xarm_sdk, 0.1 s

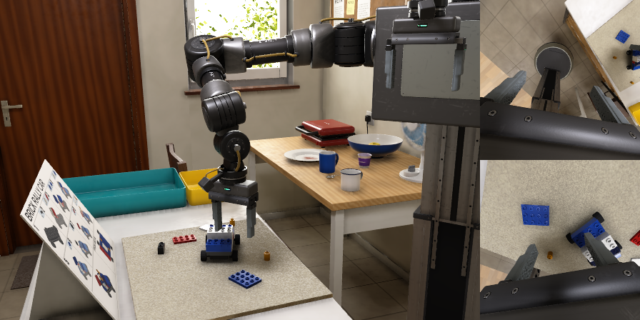R 418 -399 116, 0 0 -100, 7 -100 0, 80. L 317 -14 465, 0 0 -100, 0 -100 0, 110. Base. Camera 1257 219 560, -79 -56 -25, -57 82 -3
right.set_servo_cartesian([418.3, -399.2, 115.8, 179.8, 0.0, 4.1])
right.set_gripper_position(621)
left.set_servo_cartesian([316.9, -14.0, 464.7, 180.0, 0.0, 0.1])
left.set_gripper_position(850)
base.move(0.0, 0.0, 0.0)

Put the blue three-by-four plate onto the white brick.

right.set_servo_cartesian([446.0, -360.8, 83.0, 179.9, 0.0, -7.8])
left.set_servo_cartesian([316.2, -15.2, 464.7, 180.0, 0.0, 0.1])
base.move(-0.1, 0.0, 0.0)
